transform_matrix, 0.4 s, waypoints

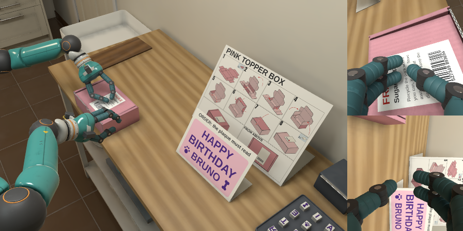R 498 -224 159, 86 15 -48, 47 12 88, 20, tips 0 -19 145, 12 18 146, -12 18 147. L 570 -20 89, 18 -73 -66, -92 10 -37, 5, tips 0 11 145, 12 -11 147, -12 -12 146. Base. Camera 239 -945 912, 40 60 -69, 83 -56 0
right matrix: -0.192 0.469 0.862 0.498 0.981 0.119 0.154 -0.224 -0.031 0.875 -0.483 0.159; gripper: 0.020; thumb: 0.000 -0.019 0.145; index: 0.012 0.018 0.146; middle: -0.012 0.018 0.147
left matrix: -0.337 -0.924 0.183 0.570 -0.678 0.103 -0.727 -0.020 0.653 -0.369 -0.661 0.089; gripper: 0.005; thumb: 0.000 0.011 0.145; index: 0.012 -0.011 0.147; middle: -0.012 -0.012 0.146
base: 0.000 0.000 0.000

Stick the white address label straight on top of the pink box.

right matrix: -0.203 0.468 0.860 0.500 0.979 0.122 0.164 -0.226 -0.029 0.875 -0.482 0.158
left matrix: -0.333 -0.926 0.179 0.537 -0.683 0.106 -0.723 -0.022 0.650 -0.363 -0.667 0.100; gripper: 0.006; thumb: 0.000 0.013 0.146; middle: -0.012 -0.011 0.147
